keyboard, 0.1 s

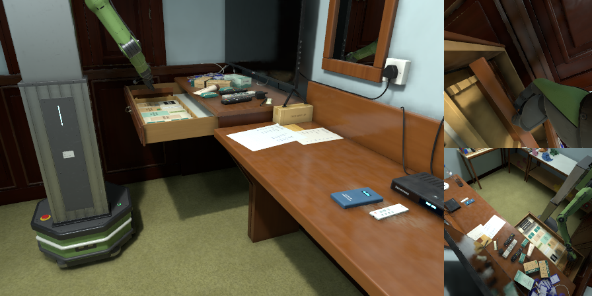R -464 463 2074, 34 85 40, -46 -22 86, 0, tips 15 38 124, 24 52 124, 6 53 124, -10 41 58. Base. Camera 1226, 0 39 92, 100 0 0

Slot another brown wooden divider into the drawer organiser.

> d1 r19 ring 0 1 -1
